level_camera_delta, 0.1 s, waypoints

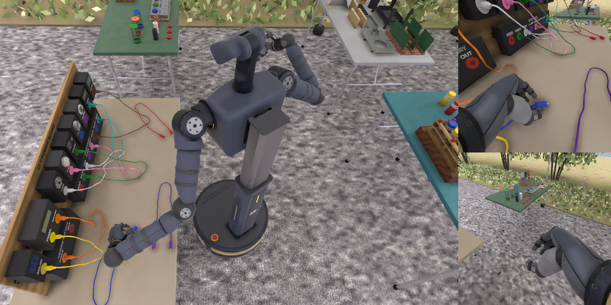R 199 941 1292, -51 85 -15, -28 0 96, 13, tips 15 27 124, 16 67 126, 6 43 74, -10 40 66, -22 39 60. L -375 1241 408, 34 84 42, 78 0 -63, 14, tips 15 -26 124, 15 -67 125, 6 -43 74, -10 -40 66, -21 -39 60. Base. Camera 2057, 5 82 56, 100 -6 0

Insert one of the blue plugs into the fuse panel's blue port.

R500500500501500501499t500500500i500500499m500500500r500500500l500500500 L502520504499500501501t500500500i500500500m500500500r500500500l500500500 B500500500
